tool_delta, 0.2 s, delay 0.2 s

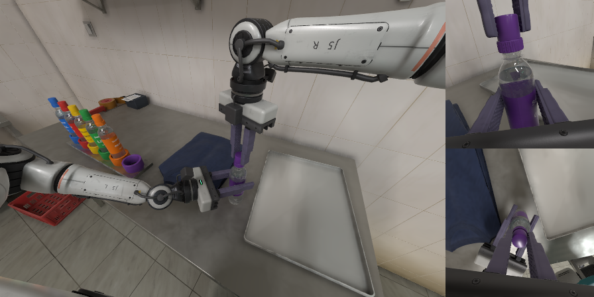R 48 283 302, 0 100 0, 63 0 -77, 26. L 74 392 312, 92 17 36, 36 0 -93, 51. Base. Head 14 40. Camera 504, 0 64 76, 100 0 0

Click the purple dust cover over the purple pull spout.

R500500500500500500521 L500500500500500500496 B500500500 E501500
